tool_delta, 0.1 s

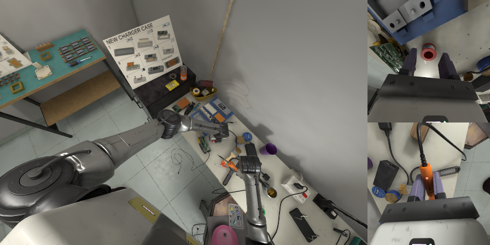R 334 735 -6, 25 94 -23, -67 0 -74, 20. L 213 826 216, 0 100 0, 100 0 3, 50. Base. Head 32 68. Camera 867, 0 93 38, 100 0 0

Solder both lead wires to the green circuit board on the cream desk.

R500500500500500500480 L500500518499500499500 B500500500 E499500
